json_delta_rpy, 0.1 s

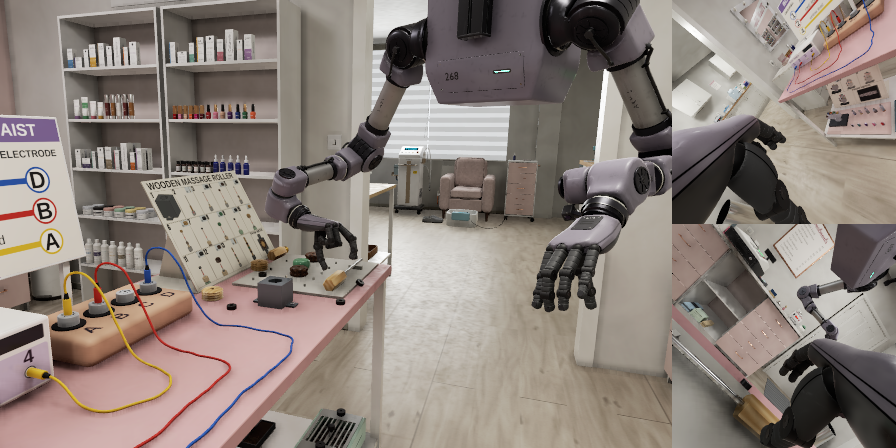R 228 -277 832, 2 48 -87, -46 78 42, 67, tips 15 6 125, 24 88 126, 5 88 125, -11 40 67, -27 38 60. L 292 316 897, 20 14 -97, -97 19 -17, 96, tips 15 12 123, 26 -105 124, 5 -106 125, -16 -106 122, -40 -102 103. Base. Camera 1018 603 1141, -65 -74 -18, -75 66 1

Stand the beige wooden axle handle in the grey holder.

{"right": {"position": {"x": -1.9, "y": -2.7, "z": 0.4}, "rotation": {"roll": -0.1, "pitch": 0.2, "yaw": -0.5}, "grip": 0.64, "thumb": {"thumb_x": 0.0, "thumb_y": 3.0, "thumb_z": 0.0}, "index": {"index_x": -0.1, "index_y": -2.3, "index_z": 0.0}, "middle": {"middle_x": 0.0, "middle_y": -1.0, "middle_z": 0.0}}}
